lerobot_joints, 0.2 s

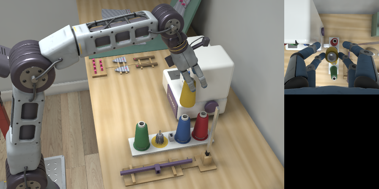R joints -8 10 78 -3 68 96, 899 69 272, 41 1 -91, 4 -100 0, 57, tips 18 -36 147, 18 37 146, -18 25 151, -18 -25 151. Torso joints 151. Camera 560 -707 944, 16 73 -66, 98 -21 -1
{"j1.pos": -7.8, "j2.pos": 9.6, "j3.pos": 77.7, "j4.pos": -2.7, "j5.pos": 68.4, "j6.pos": 96.0, "grip.pos": 45, "thumb_x.pos": 18.4, "thumb_y.pos": -36.0, "thumb_z.pos": 146.6, "index_x.pos": 18.4, "index_y.pos": 36.7, "index_z.pos": 146.3, "middle_x.pos": -18.4, "middle_y.pos": 25.0, "middle_z.pos": 151.4, "ring_x.pos": -18.4, "ring_y.pos": -25.2, "ring_z.pos": 151.3, "t1.pos": 151.3}

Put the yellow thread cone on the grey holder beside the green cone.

{"j1.pos": -7.9, "j2.pos": 2.0, "j3.pos": 87.6, "j4.pos": -2.3, "j5.pos": 66.1, "j6.pos": 95.1, "grip.pos": 45, "thumb_x.pos": 18.4, "thumb_y.pos": -35.5, "thumb_z.pos": 146.6, "index_x.pos": 18.4, "index_y.pos": 36.9, "index_z.pos": 146.3, "middle_x.pos": -18.4, "middle_y.pos": 8.4, "middle_z.pos": 147.4, "ring_x.pos": -18.4, "ring_y.pos": -8.6, "ring_z.pos": 147.5, "t1.pos": 151.3}
